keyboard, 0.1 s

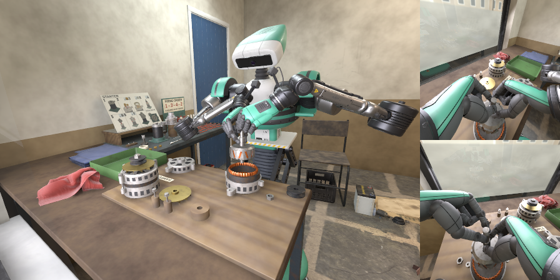R 100 182 675, 26 81 -53, -90 0 -44, 4, tips 15 34 124, 16 60 125, 6 45 63, -10 43 56, -22 42 51. L 104 144 664, -27 77 58, 90 0 43, 1, tips 15 -35 124, 16 -56 126, 7 -45 63, -10 -43 56, -22 -42 51. Base. Camera 371, -1 25 97, 100 5 0

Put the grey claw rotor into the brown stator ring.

R> d1 f2 w1 x4 L> f2 w1 x1
